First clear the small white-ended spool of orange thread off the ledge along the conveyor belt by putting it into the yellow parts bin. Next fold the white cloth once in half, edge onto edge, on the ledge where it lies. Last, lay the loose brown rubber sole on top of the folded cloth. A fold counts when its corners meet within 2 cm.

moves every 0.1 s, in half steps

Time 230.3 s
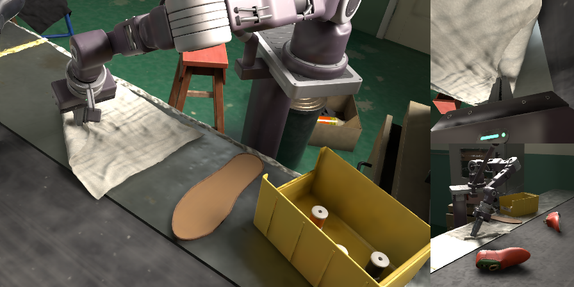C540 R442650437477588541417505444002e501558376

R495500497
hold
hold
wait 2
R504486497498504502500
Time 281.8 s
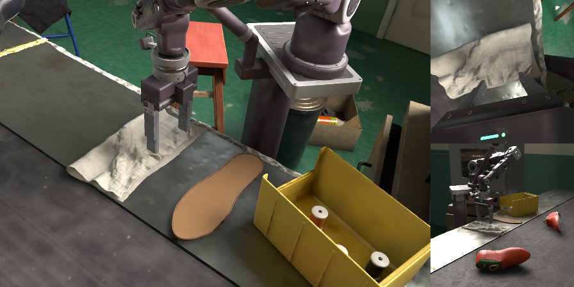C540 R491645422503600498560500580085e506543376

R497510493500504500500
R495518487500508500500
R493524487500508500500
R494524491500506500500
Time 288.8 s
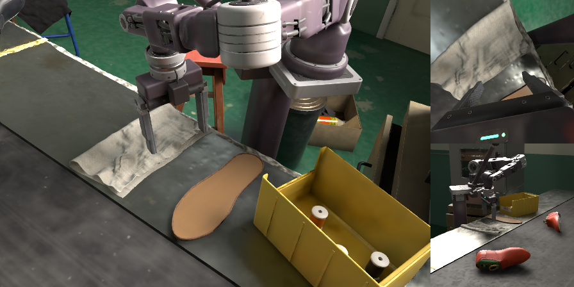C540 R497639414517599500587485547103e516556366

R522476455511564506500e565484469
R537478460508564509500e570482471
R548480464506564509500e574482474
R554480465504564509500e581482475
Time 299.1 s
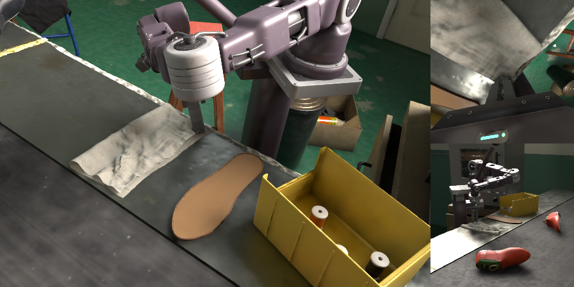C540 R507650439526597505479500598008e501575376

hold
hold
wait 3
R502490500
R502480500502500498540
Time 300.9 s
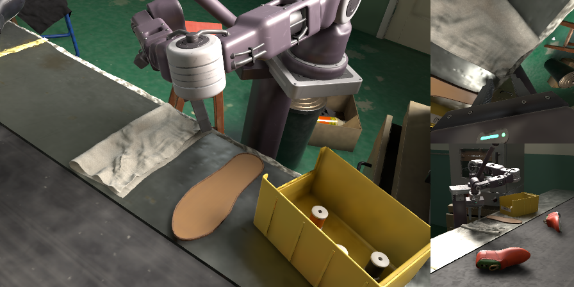C540 R510645439534594507479500598046e502574376

R500510500
R498520500
R498526500
R498524500
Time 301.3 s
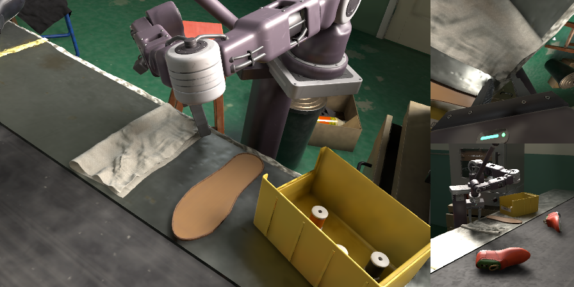C540 R509649439534594507479500598046e502576376

R500516500
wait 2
R500500500500500500490
R500500498500500500490
R500500500500500500490
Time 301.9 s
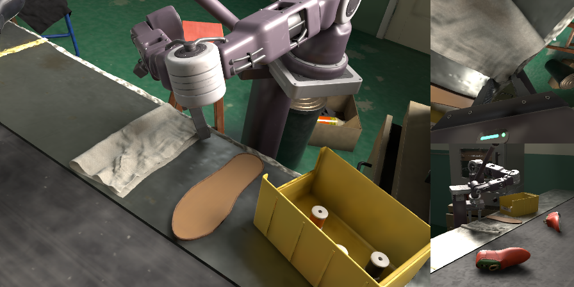C540 R509650439534594507479500598046e502577376

hold
R500500500500500500490
R500500500500500500496
hold
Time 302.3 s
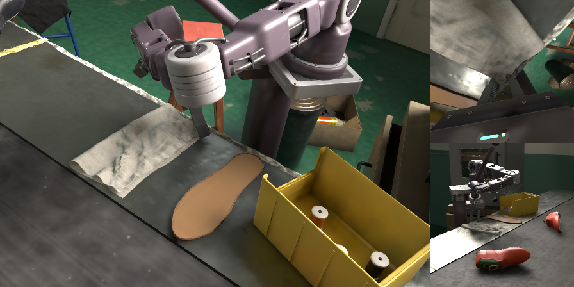C540 R509650439534594507479500598032e502577376

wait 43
R500500500500500500490
R500500500500500500490
R500500500500500500490
R500500500500500500490
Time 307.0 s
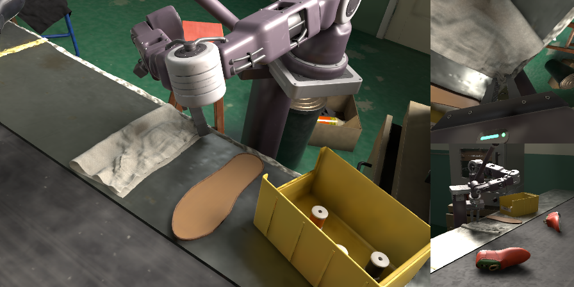C540 R509650439534594507479500598022e502577376

R500500500500500500496
hold
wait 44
R500500500500500500491
hold
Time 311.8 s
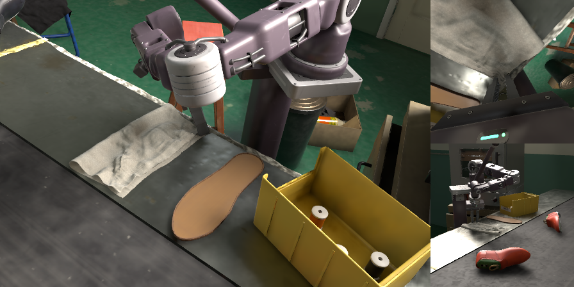C540 R509650439534594507479500598018e502577376

hold
R500500500500500500497
hold
R500500500500500500505
R500500500500500500495
hold
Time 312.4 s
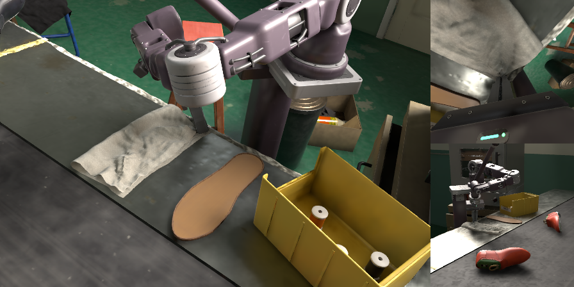C540 R509650439534594507479500598003e502577376

hold
hold
hold
hold
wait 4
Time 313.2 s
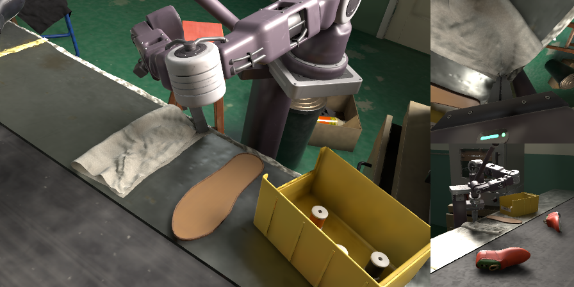C540 R509650439534594507479500598002e502577376

R494486499500500498500
R490474500501500496500
R486470501501500496500e496486501
R488474500501500496500
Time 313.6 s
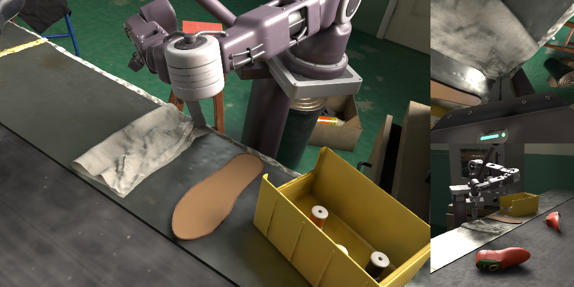C540 R507646439536593508478500598002e501575376

R494482501
hold
hold
hold
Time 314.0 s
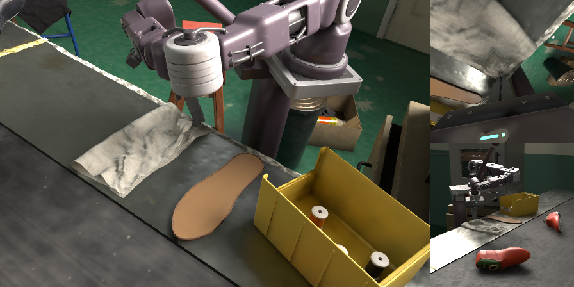C540 R507644439536593508479500598002e501574376

hold
R492486500502500498500
R484470499501500496500
R479454498501500494500
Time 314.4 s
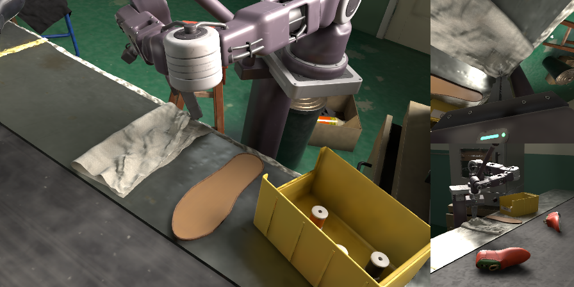C540 R505640439538592508479500598002e501572377

R485452495500500492500e496476503
R500462490502500491500
R520482486502500491500
R528506489
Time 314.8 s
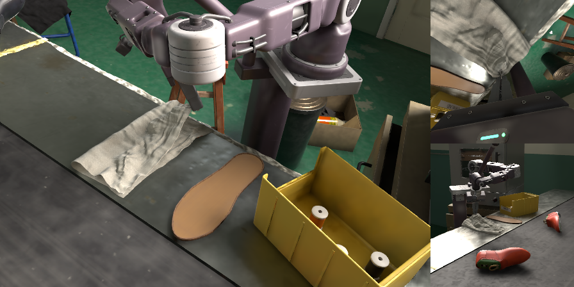C540 R505634438542590510478500598002e501568375

R529524492
R524534496
R518536499498500502500
R514534499499500504500e506524497
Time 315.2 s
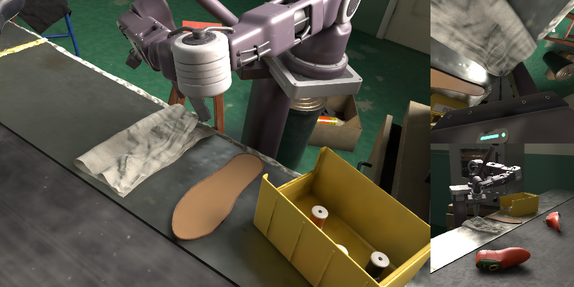C540 R510640436543590509479500598002e503572374

R512528500e506522497
R508516500e506514497
R502506500500500502500e502504500
hold
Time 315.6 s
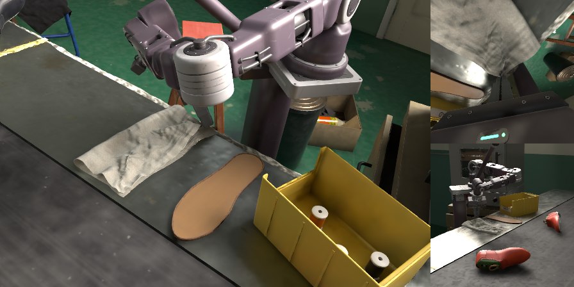C540 R511644436541591509479500598002e504575373

R500500500
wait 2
R504508501498500502500
R506516501
R507524503499500504500
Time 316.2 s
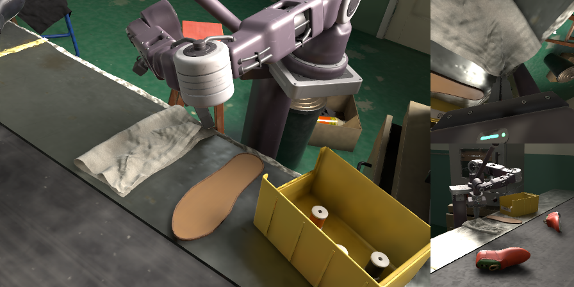C540 R512645437540591509479500598002e504575373

R505526503499500506500
R504524501499500506500
R502518500499500504511
R500510500
